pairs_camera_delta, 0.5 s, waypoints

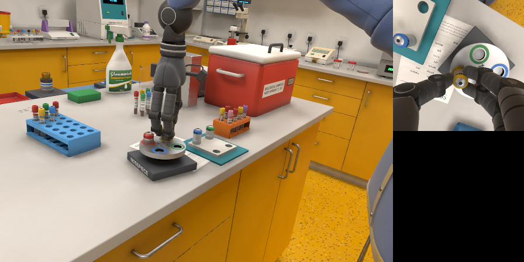R -72 -9 822, -10 93 36, -25 33 -91, 12, tips 0 -18 176, 15 16 177, -15 17 177. Base. Camera 380, 10 -93 -36

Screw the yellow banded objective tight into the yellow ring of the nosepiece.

position x=+3 y=+1 z=-5 rotation rx=-5.7 ry=+51.5 rz=+19.6 grip=-12 thumb thumb_x=+0 thumb_y=+15 thumb_z=-7 index index_x=+0 index_y=-9 index_z=-3 middle middle_x=+0 middle_y=-9 middle_z=-3 | base forward=+0 left=+0 turn_left=+0.0
